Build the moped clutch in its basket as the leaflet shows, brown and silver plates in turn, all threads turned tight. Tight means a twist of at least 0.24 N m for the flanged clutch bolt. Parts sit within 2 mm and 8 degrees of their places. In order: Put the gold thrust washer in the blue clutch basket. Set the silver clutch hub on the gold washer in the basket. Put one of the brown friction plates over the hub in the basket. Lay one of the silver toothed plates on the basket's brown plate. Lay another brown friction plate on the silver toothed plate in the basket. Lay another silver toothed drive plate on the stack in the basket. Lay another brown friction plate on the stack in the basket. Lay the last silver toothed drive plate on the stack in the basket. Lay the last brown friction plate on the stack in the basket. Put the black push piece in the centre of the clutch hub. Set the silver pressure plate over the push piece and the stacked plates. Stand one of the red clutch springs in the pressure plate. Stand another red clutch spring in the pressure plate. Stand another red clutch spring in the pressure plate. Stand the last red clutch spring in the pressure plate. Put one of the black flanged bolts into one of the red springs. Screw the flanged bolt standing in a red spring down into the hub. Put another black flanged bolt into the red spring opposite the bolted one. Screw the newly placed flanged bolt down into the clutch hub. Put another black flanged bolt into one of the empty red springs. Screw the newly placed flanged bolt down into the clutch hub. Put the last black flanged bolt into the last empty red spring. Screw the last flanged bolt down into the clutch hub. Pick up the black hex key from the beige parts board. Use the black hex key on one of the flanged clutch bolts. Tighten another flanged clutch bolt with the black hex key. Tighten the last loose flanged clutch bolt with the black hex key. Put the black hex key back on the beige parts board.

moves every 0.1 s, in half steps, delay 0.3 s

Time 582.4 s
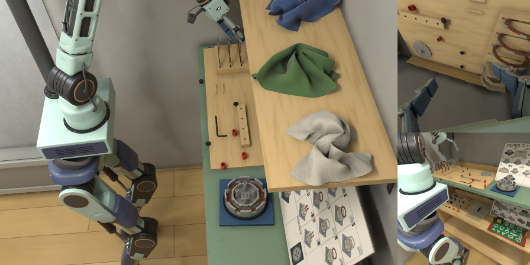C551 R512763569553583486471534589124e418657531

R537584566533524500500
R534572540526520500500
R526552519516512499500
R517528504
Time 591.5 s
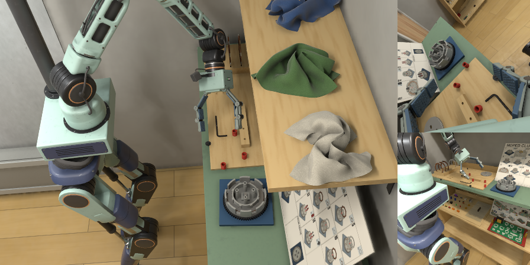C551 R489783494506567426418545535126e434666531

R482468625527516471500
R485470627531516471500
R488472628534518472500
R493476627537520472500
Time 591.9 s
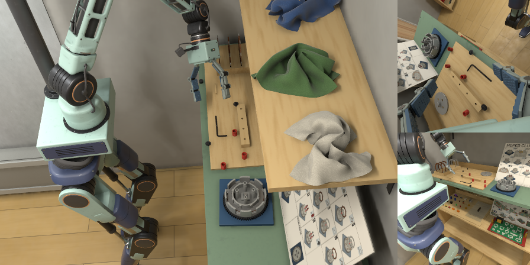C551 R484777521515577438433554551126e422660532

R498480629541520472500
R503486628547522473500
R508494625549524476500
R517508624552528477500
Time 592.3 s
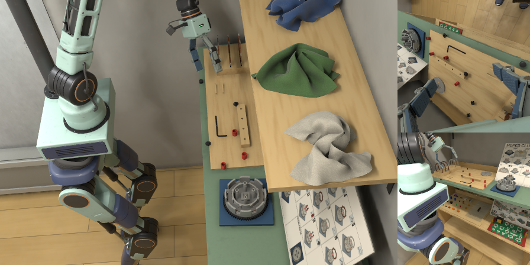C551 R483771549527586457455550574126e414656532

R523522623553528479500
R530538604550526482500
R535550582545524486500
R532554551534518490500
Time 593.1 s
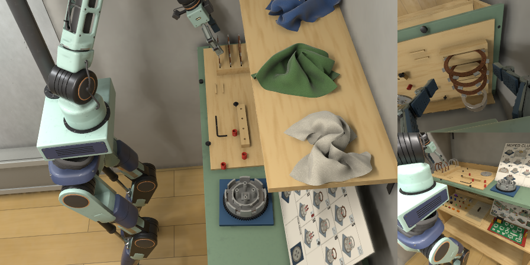C551 R493783589543590501495501600126e415662542

hold
hold
hold
R511520503
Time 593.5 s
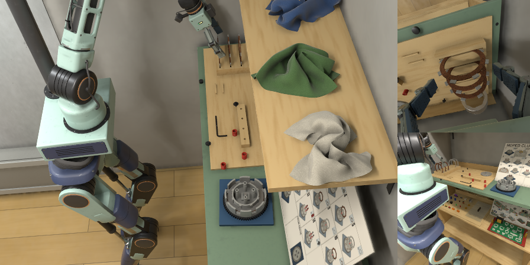C551 R494784589544590502496500600126e415663543

R520538506
R522544505
R518534503
R510520501502500499500
hold
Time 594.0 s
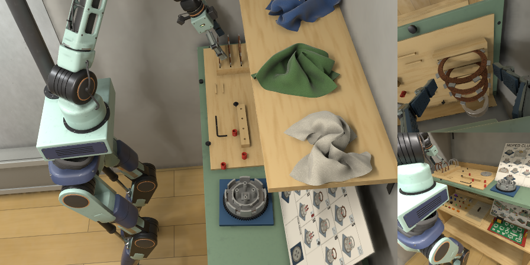C551 R497789590543590502496500600126e419667546

hold
hold
R500500500500500500477
hold
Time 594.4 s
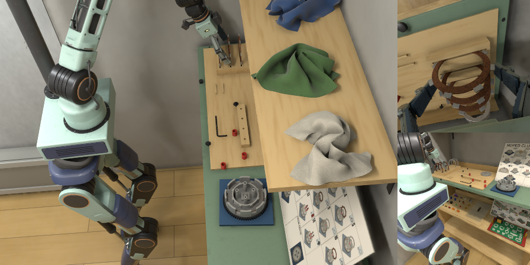C551 R499793590544590502496500600126e420669548

hold
hold
hold
hold
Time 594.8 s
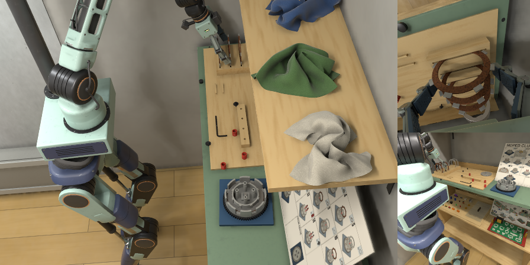C551 R499793590544590502496500600111e420669548

hold
hold
R500476500
R500452500
R500442493496496500500
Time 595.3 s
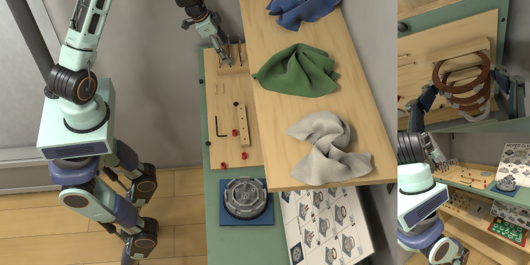C551 R499793590544590502496500600109e420669548

R505446482490494499500
R515450453485488498500
R522452422479484497500
R526460399476482496500
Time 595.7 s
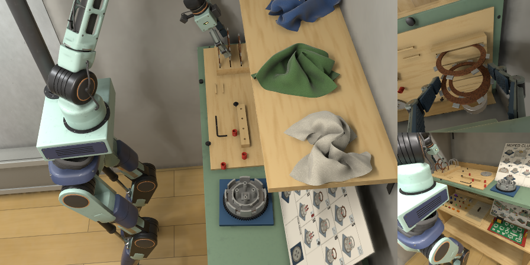C551 R499782588544590500493503600109e418664542

R526468387473482495500
R526476380472482496500
R522480380470482498500
R520486378469482500500
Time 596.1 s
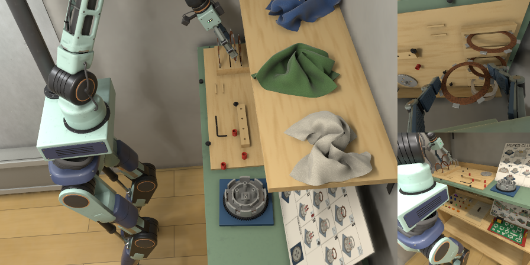C551 R504773567547588491480520596109e416657532

R519492377469482503500
R518496378468482506500
R516498379467482507500
R515500377466484510500
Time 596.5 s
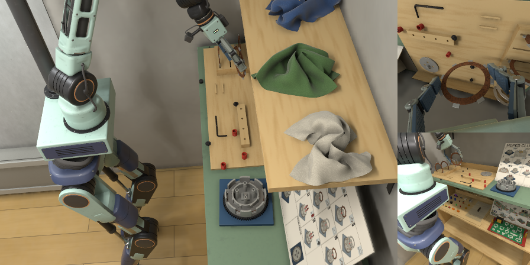C551 R508770541549585479466540585109e415653524

R512502377465484515500
R509506379464482518500
R508508377462482519500
R507510375461484524500
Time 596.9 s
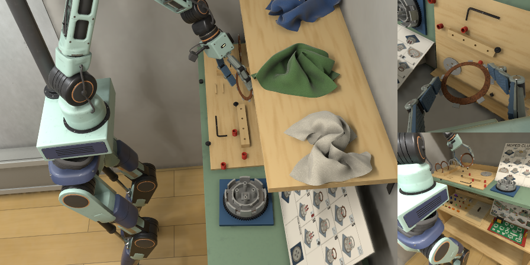C551 R510770514545582464451556567109e417653520

R506512378460486527500
R503514377461486532500
R502516379460484534500
R500518380461486539500
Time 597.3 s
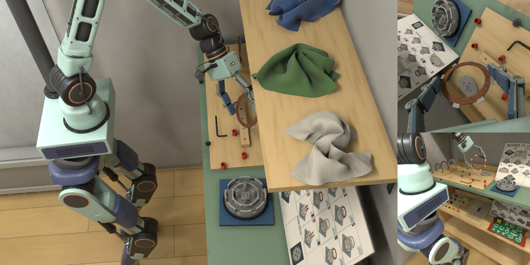C551 R511772487535577447433560543109e425655518

R498522381458488543500
R497528382459488547500
R496536384459488552500
R494544400464492551500
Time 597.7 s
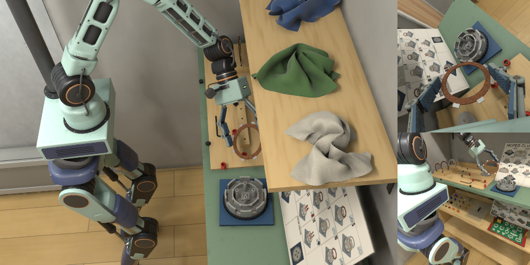C551 R510776460519568429413545519109e438663517

R496550418466494547500
R497548450473494536500
R498542478483496522500
R499524494493498511500
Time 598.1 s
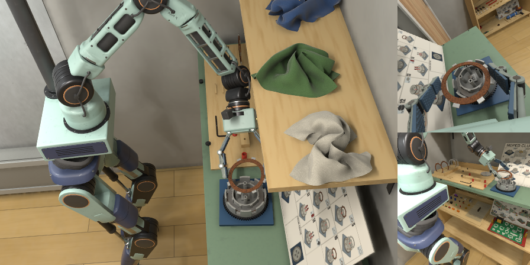C551 R508786438501550414401511506109e456681516

hold
R500500500
hold
R500502500
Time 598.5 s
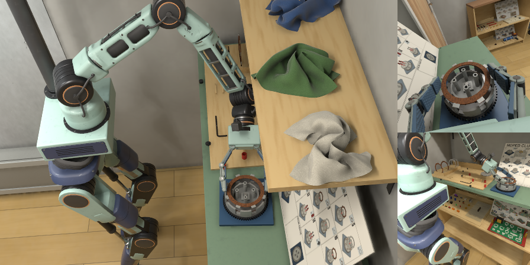C551 R508791435497544410400500503109e461690517

R500510500
R498516501
R498512501
hold
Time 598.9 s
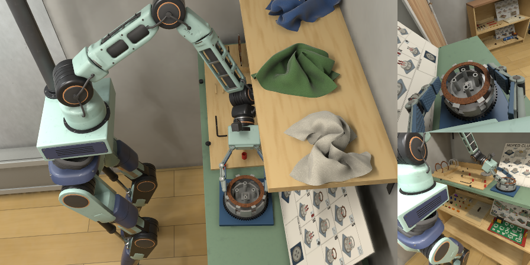C551 R508792435497544410400500503109e462691517

hold
R500500500502498499515
hold
R501500502500500500500
